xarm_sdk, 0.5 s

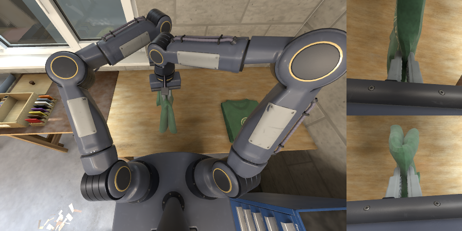R 378 13 1138, 0 1 -100, -10 100 1, 8. L 521 26 1137, 0 0 -100, -10 100 0, 7. Base. Head -2 61. Camera 39 -3 1584, 48 -2 -88, -4 -100 0
right.set_servo_cartesian([378.0, 13.2, 1138.0, 179.7, 0.0, -174.3])
right.set_gripper_position(64)
left.set_servo_cartesian([521.1, 25.6, 1136.9, 180.0, 0.1, -174.3])
left.set_gripper_position(56)
base.move(0.0, 0.0, 0.0)
head.move(-2.4, 60.9)

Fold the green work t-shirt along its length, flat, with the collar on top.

right.set_servo_cartesian([386.0, 6.2, 1143.0, 181.0, -0.2, -169.9])
right.set_gripper_position(44)
left.set_servo_cartesian([527.6, 30.4, 1142.0, 181.3, 0.0, -169.8])
left.set_gripper_position(35)
base.move(0.0, 0.1, 0.0)
head.move(-2.5, 60.9)
